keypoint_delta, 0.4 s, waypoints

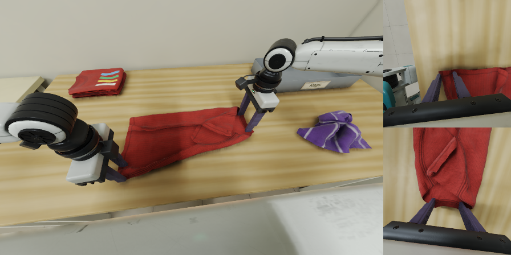R 218 417 333, 0 100 0, -12 0 99, 75. L -219 411 125, 0 100 0, -18 0 98, 36. Base. Head -7 54. Camera 432, 0 81 58, 100 0 0

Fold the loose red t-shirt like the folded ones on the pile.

R500501500500500500500500500 L500509500500500500500500500 B500500500 E501500
